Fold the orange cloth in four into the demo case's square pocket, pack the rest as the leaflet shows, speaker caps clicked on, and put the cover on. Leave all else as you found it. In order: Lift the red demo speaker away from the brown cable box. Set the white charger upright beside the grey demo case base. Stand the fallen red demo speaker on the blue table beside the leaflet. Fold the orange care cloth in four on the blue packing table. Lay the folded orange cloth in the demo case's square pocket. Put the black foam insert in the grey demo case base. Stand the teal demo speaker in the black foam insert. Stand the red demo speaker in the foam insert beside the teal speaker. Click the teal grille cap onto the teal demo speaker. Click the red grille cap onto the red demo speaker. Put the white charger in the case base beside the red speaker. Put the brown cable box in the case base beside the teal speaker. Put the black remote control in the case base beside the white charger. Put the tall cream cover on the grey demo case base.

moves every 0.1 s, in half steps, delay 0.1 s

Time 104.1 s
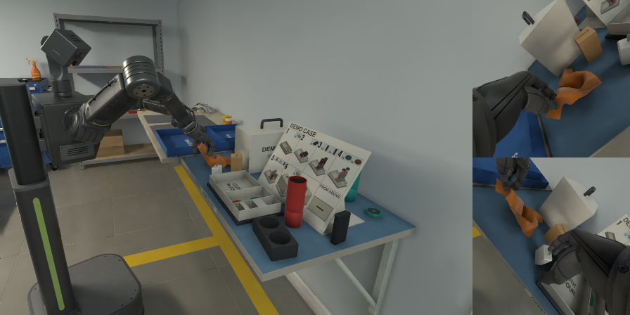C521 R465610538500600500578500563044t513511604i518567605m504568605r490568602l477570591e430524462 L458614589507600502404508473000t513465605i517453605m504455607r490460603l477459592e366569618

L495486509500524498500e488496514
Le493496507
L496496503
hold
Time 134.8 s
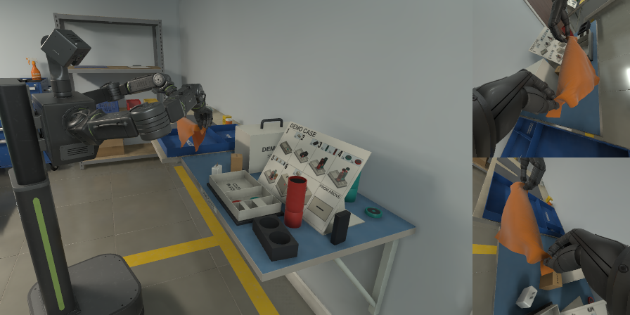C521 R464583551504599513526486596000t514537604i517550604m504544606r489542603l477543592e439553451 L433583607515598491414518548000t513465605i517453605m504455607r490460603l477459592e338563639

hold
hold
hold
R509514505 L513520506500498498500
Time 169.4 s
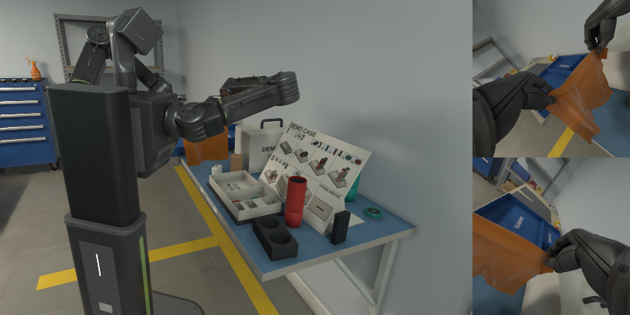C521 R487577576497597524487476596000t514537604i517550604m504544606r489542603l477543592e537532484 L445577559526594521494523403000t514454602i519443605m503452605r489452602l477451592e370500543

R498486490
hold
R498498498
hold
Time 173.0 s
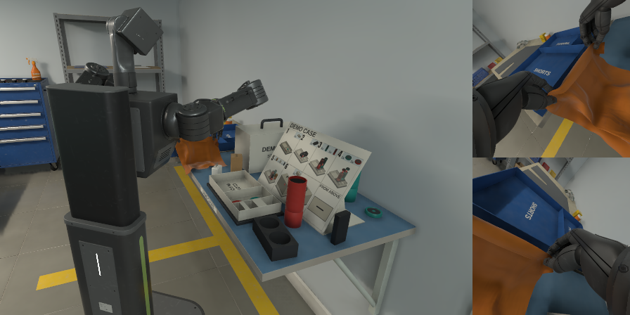C521 R473614609499600507486493599000t514537603i517550604m504544606r489542603l477543592e515543522 L430614591524597504489507401000t514454602i519443605m503452605r489452602l477451592e351536563

R473530567494502499500 L471530566494500499500
R475526559496502499500 L475528559494500499500
R480520548498500498500 L480522548
R489512528498500498500 L489512528498500500500
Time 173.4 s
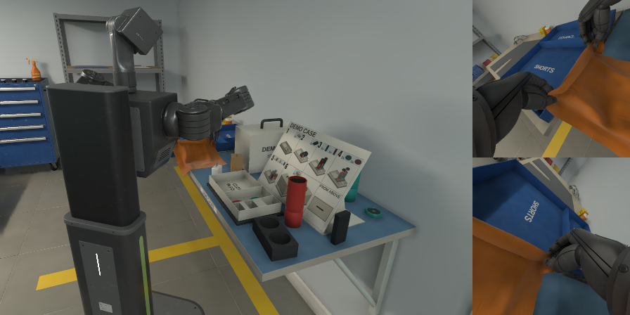C521 R468620621500600502486498599000t514537603i517550604m504544606r489542603l477543592e501552532 L425620603524597500488503401000t514454602i519443605m503452605r489452602l477451592e346543564

R494504513500500500500 L494504511
hold
L500498498
hold
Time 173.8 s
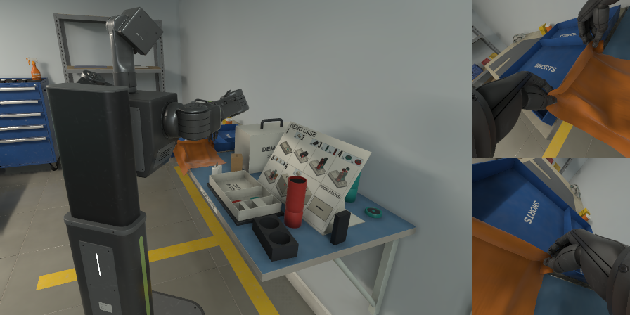C521 R467621623500600502486498599000t514537603i517550604m504544606r489542603l477543592e498554533 L424621605524597499488502401000t514454602i519443605m503452605r489452602l477451592e345544564

hold
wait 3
R509492480502500500500 L508492478
R516486463502498500500 L518486461502498500500
R525482445504496501500 L528482440504496499500
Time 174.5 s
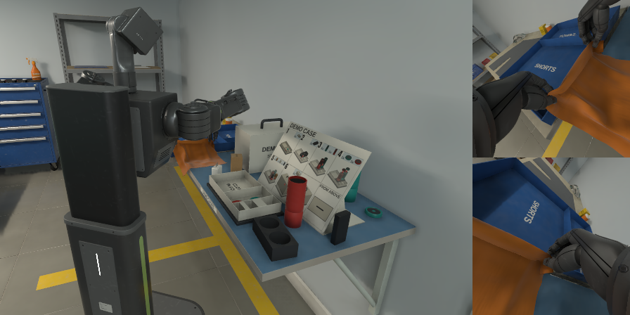C521 R468620621500600503486497599000t514537603i517550604m504544606r489542603l477543592e501552532 L425620603524597500489503401000t514454602i519443605m503452605r489452602l477451592e346544564

R528482436504496501500 L533482432504494499500e529492505
R529490434504496501500 L533490430504494499500
R527498435504496501500 L531500432504494499500
R524512439e545490464 L527512435
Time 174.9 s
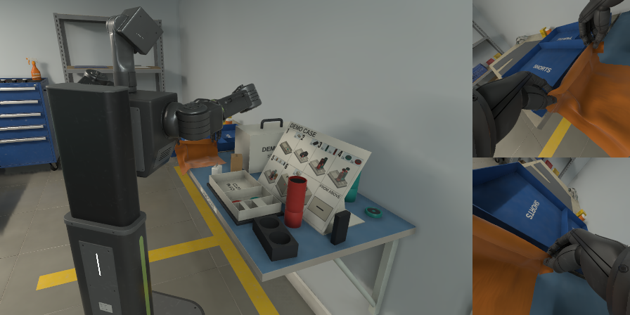C521 R472618612499600506484494598000t514537603i517550604m504544606r489542603l477543592e510548527 L430618593524597503492505400000t514454602i519443605m503452605r489452602l477451592e349543564

R523520443502496502500 L526522439502496500500
R522528448502496500500 L525528443502496500500
R520532450502496500500 L523530445502496500500e546524508
R519534454502496500500 L520532452504496499500e544526507
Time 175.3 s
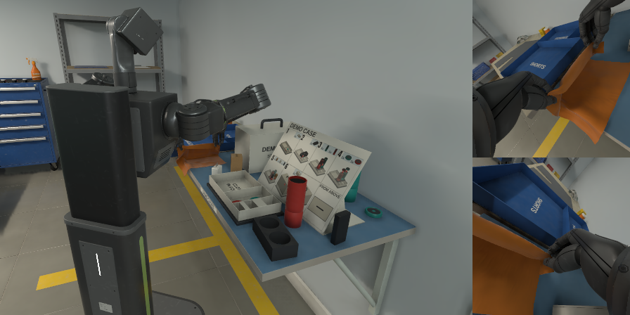C521 R477622602499600508481492598000t514537603i517550604m504544606r489542603l477543592e519548519 L436622582524597505495507400000t514454602i519443605m503452605r489452602l477451592e357547566

R516534461502496502500 L517534457e541526505
R515536467 L514538463502496500500
R510538474500496500500 L513538469
R509538480 L510538474500496500500
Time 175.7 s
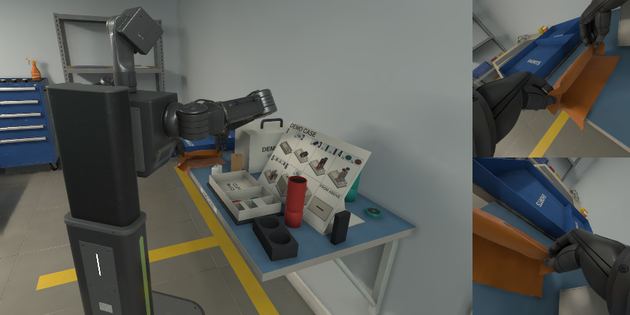C521 R480628597498600509480491597000t514537603i517550604m504544606r489542603l477543592e523551516 L439628576525597507497508400000t514454602i519443605m503452605r489452602l477451592e362550567

R505538483500496500500 L508536478
R506534487 L507534483500496500500
R506532487500498500500 L507532483
R503522491 L504522489
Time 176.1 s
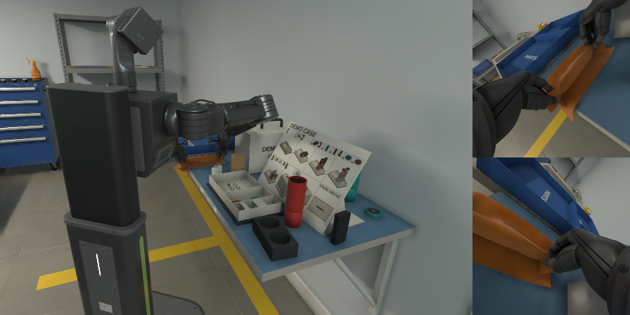C521 R481634594498600509478491597000t514537603i517550604m504544606r489542603l477543592e525555514 L440634573524597508499508400000t514454602i519443605m503452605r489452602l477451592e367556567

R501510494
hold
hold
hold
hold
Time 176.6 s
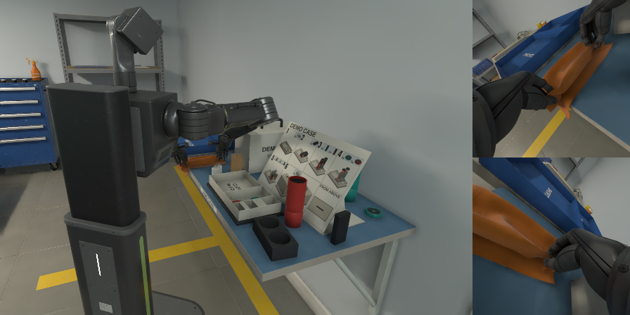C521 R482637593498600509477491597000t514537603i517550604m504544606r489542603l477543592e525557513 L441637572524597508499508400000t514454602i519443605m503452605r489452602l477451592e369559567

hold
R498500500
hold
hold
R498498498
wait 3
Rt501514493i500493498m500495497r500502500l499502500 Lt500490495i499509497m500503498r500498500l499498500
Rt499499499i500502500m500506499r500511501l497511501 Lt499507501i499502499m500495500r500492500l499492501
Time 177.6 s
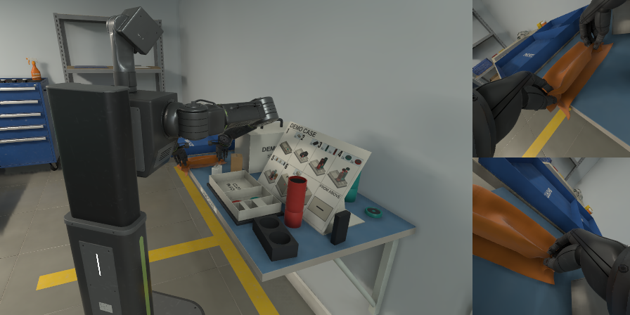C521 R482637594498600509477491597000t514537603i517550604m504544606r489542603l477543592e525557514 L441636572524597508499508400000t514454602i519443605m503452605r489452602l477451592e369559567

Rt498482501i500512501m500516500r500521501l499519501 Lt498526503i499495500m500486501r500486500l499486500
Rt498476501i500515501m500519500r500522500l501521499 Lt498530503i499492501m500484501r501489500l499486500
Rt499479501m500516500r501513499l502513499 Lt499527501m500488500r500489500l500489499
Rr501506499l501507499 Lt500514499l501494499
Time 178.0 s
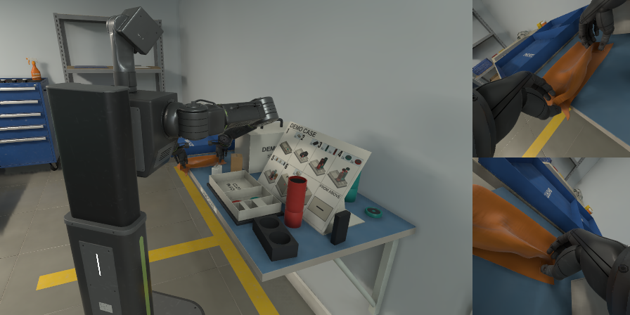C521 R482637594498600509477491597035t512517604i517564605m503563606r489565603l476565592e525557514 L441636572524597508499508400033t513481605i518436606m503436605r490438602l476434592e369559567

Rt500496500m500503500
Rt500499500
hold
hold
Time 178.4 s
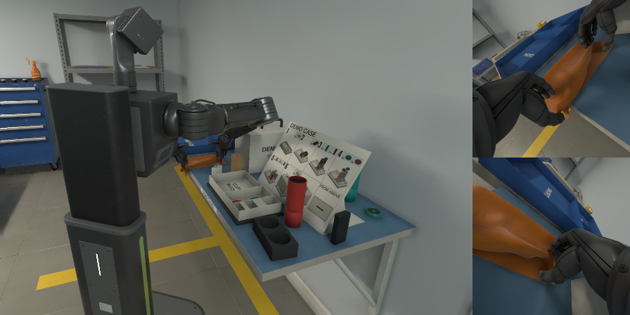C521 R482637594498600509477491597041t512513604i518566605m503566606r490566603l476568592e525557514 L441636572524597508499508400040t513487604i518435606m503434605r489434602l477432592e369559567

hold
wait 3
R498488498 L500488498e502486502
R498468498e500474500 L500468498e498474502
R498444498e502456498 L500444498e500450498
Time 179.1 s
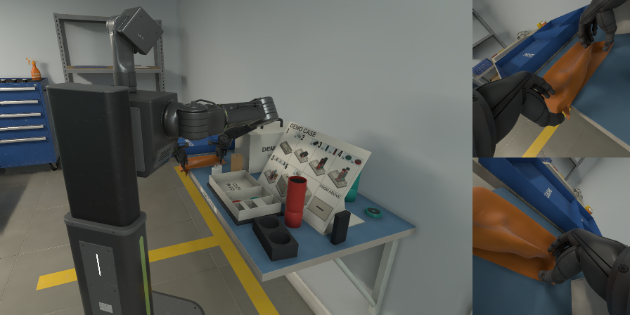C521 R482636594498600509477491597041t512513604i518566605m503566606r490566603l476568592e525556513 L441636572524597508499508400040t513487604i518435606m503434605r489434602l477432592e369557567

R497426496e503444493 L498426498e503426495
R497424496e501448492 L497426496e497426496
R498430498e502456489 L498430498e499430492
R500450498e503474491 L498448498e499448492
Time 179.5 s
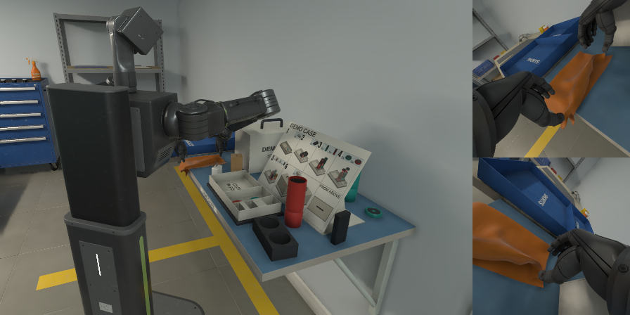C521 R481624594498600509477491597041t512513604i518566605m503566606r490566603l476568592e526547512 L441624571524597508499508400040t513487604i518435606m503434605r489434602l477432592e368545567

R500472498
hold
R498496498
hold
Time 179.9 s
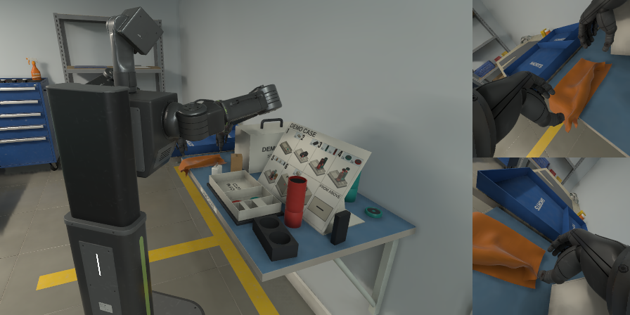C521 R482619594498600508477491597041t512513604i518566605m503566606r490566603l476568592e527546511 L441619572524597508499508400040t513487604i518435606m503434605r489434602l477432592e368541566

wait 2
R502474486502496502500 L489488508504508501500t500502500i500497499m500497500r500498500l500498500
R507450470505492503500 L477478518510518500500t500508500i500492499m500492500r500492500l500492500
R507422456508486509500 L466476526516528501500t500513500i500487499m500487500r500487500l500489498
R502410451513480514500e541482428 L462482527518536499500t500513500i500487500m500487500r500487500l500490497
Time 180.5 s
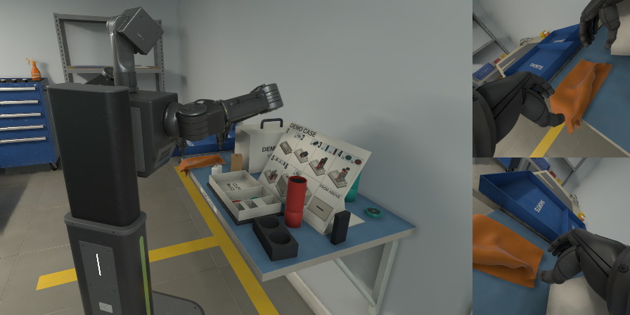C521 R483614591497599510475489596041t512513604i518566605m503566606r490566603l476568592e530542505 L439617574524597509493511401050t513492604i518429605m503429605r489429602l476425592e363539565

R498410454516476520500e540492424 L464492526520538499500e424504495
R499420456516476524500 L468500526520540499500e416524494
R501430459515476528500 L469506523522540496500e414542492
R503438459513476528500 L471510519522540496500e411554489
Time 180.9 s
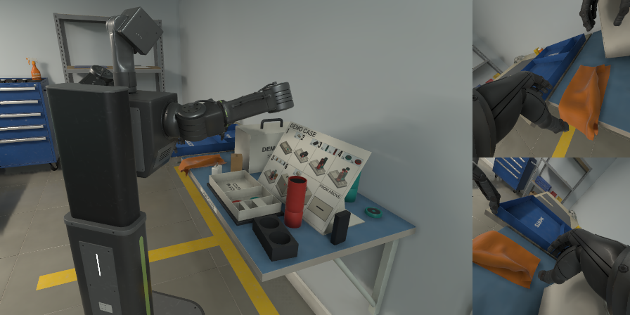C521 R483601584486598516465480592041t512513604i518566605m503566606r490566603l476568592e536541495 L434616578527595514473522406071t513502604i518419605m503418605r489418602l477421590e353540564

R507442458513474528500 L474516513523538494500e414560486
R513446455513474528500 L477520510523536492500e420568481
R524444447511474531500 L481524505524536488500e423574477
R534444437511474529500 L482528503526534485500
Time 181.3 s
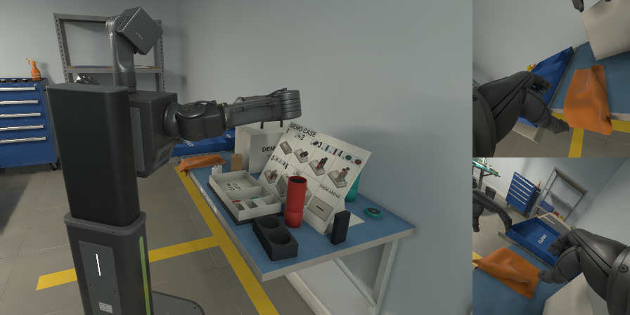C521 R484590576465592520456465583041t512513604i518566605m503566606r490566603l476568592e542549481 L429618581534592521451536420072t513503604i518418605m503418605r489418602l477420590e335552561

R545442428508474521500 L486530500528534483500e440578470
R553444420506474513500 L489534496528532483500
R561448417504478501500 L493536493527530479500
R565452416503482491500 L494538489529528477500
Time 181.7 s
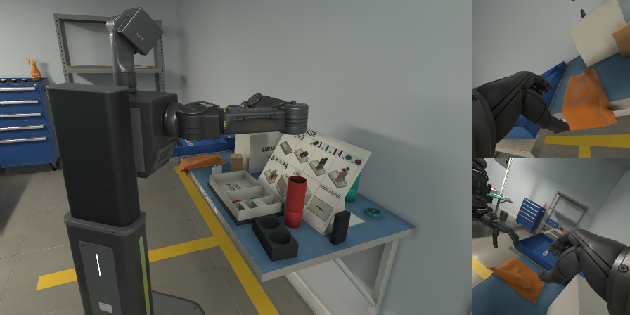C521 R490581566453586518450457575041t512513604i518566605m503566606r490566603l476568592e544553471 L428623582545585526442550436072t513503604i518418605m503418605r489418602l477420590e327562557

R565454414501488480500 L498540486528526475500
R563454414499492470500 L501542484528524475500
R561452415498496464500 L503544481528522473500
R559452417496500462500 L507544479528520471500
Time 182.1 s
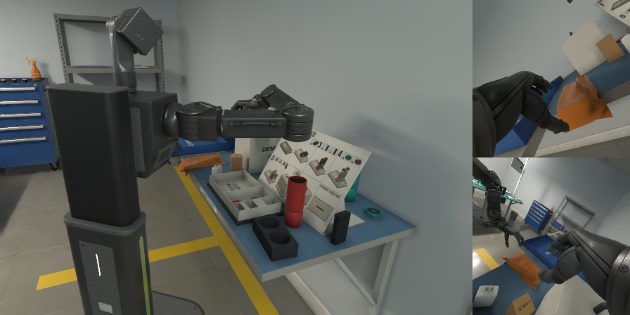C521 R503572550462591516439462569041t512513604i518566605m503566606r490566603l476568592e544554455 L428630580562572532442569458072t513503604i518418605m503418605r489418602l477420590e323579550

R555450418496504464500 L510546478527520469500
R551450418494506466500 L514546475525520467500
R540456426496506474500 L512552476520514474500
R530466440 L509552480513508482500
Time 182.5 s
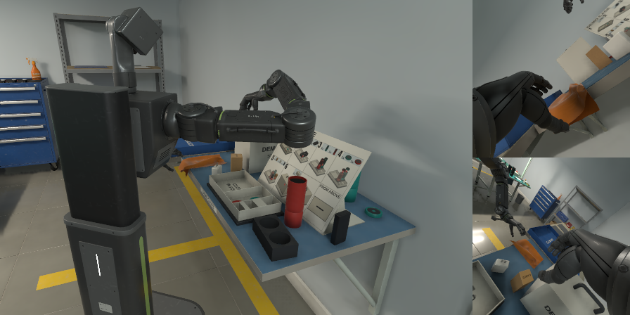C521 R513565538480597516434474571041t512513604i518566605m503566606r490566603l476568592e543554447 L430637577576556534450583474072t513503604i518418605m503418605r489418602l477420590e327587549

R518480462497502492500 L504538487
R507490483498502498500 L501518494503500495500e519512503
hold
hold
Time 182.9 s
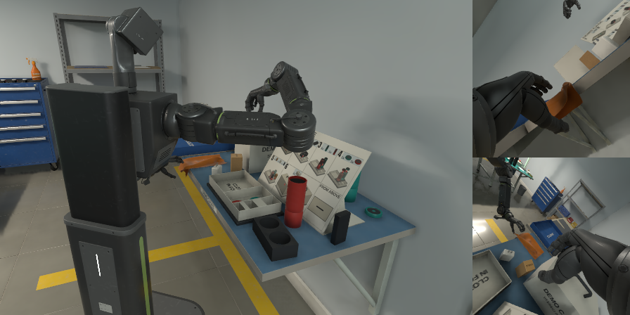C521 R517561530487598515434480572041t512513604i518566605m503566606r490566603l476568592e542555442 L432644574581548534456588481072t513503604i518419605m503418605r489418602l477420590e332593549

hold
L507502503503500495500t500502500i500499500m500499500r500498500l500496498
L515504506505500491500
L532504511i500499500
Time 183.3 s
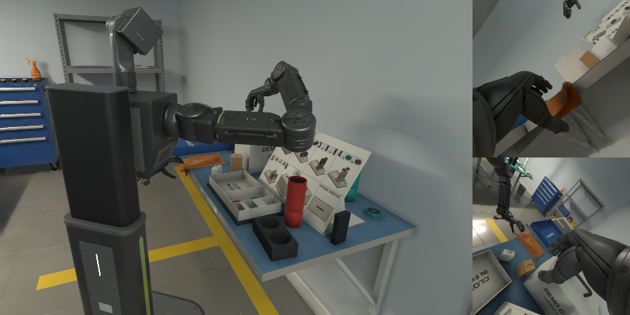C521 R517561530486598515434480573041t512513604i518566605m503566606r490566603l476568592e542555442 L432644575581547535457588482073t513503604i518418605m503418605r489418602l477420590e333593549

L543502517l499497499
L552500520
L552498522
L552498520
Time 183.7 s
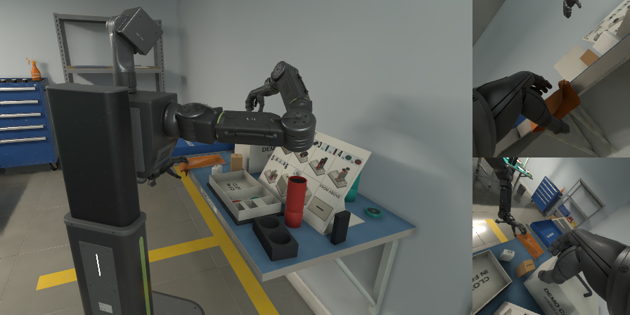C521 R517561530486598515434480573041t512513604i518566605m503566606r490566603l476568592e542555442 L439645578583543535460590483075t513505604i518417605m503417605r489416602l477417589e340597550

L545498517
L530498511
R498498498 L513498506
hold
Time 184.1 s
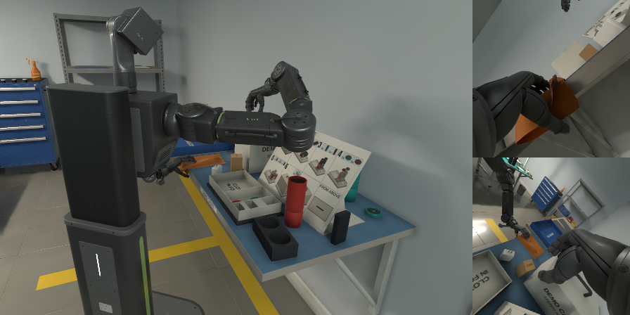C521 R517561530486598515434480573041t512513604i518566605m503566606r490566603l476568592e542555442 L447645581583544535460590483075t513505604i518417605m503417605r489416602l476417588e347598552

hold
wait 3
L496500501
hold
hold
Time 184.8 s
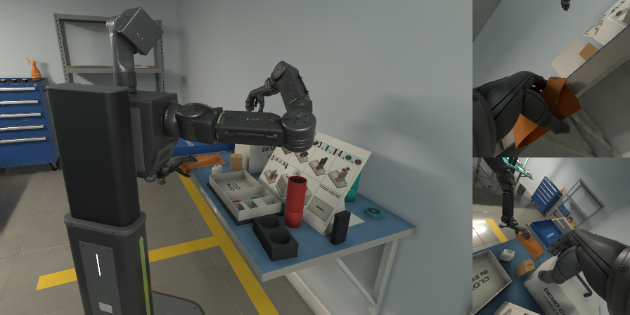C521 R517561530486598515434480573041t512513604i518566605m503566606r490566603l476568592e542555442 L448645581583544535460590483075t513505604i518417605m503417605r489416602l476417588e347598552

hold
L493496497502500498500t500496500i500504500m500503500r500502500l500502501
L489494494t500493500i500506500m500505500r500504500l500504502
L487494492i500506500m500505500
L487494492500500498500t500494500i500506500m500505500r500504500l500504502
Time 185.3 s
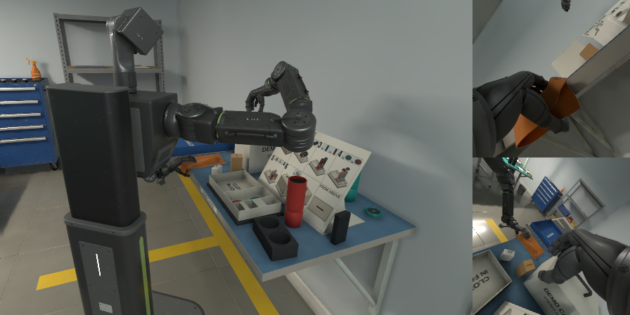C521 R517561530486598515434480573041t512513604i518566605m503566606r490566603l476568592e542555442 L446644581583543536460590484066t513500604i518422605m503421605r489419602l476419589e346598552

L487494492t500493500i500506500m500505500r500504500l500504502
L485494494t500493500i500506500m500505500r500504500l501504502
L485494494t500494500i500506500m500505500r500504500l501504501
L485494494t500495500i500506500m500505500r500504500l500505501
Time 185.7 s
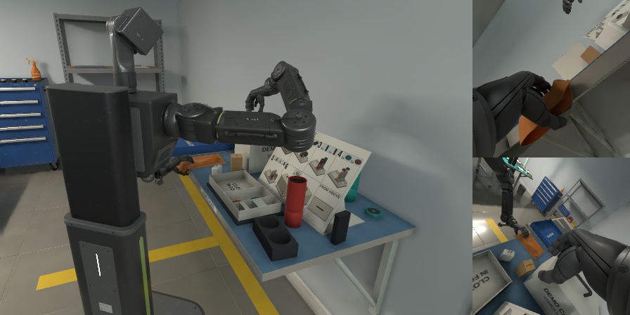C521 R517561530486598515434480573041t512513604i518566605m503566606r490566603l476568592e542555442 L444644580583542536461591483052t513492604i518429605m503427605r489424602l477424592e344597551

L485494492t500495500i500505500m500505500r500504500l500503500
L485494494t500496500i500505500m500505500r500505500l499501499
L487494494t500496500i500505500m500505500r500505500l499499499
L489494496t500497500i500504500m500505500r500505500l499498498
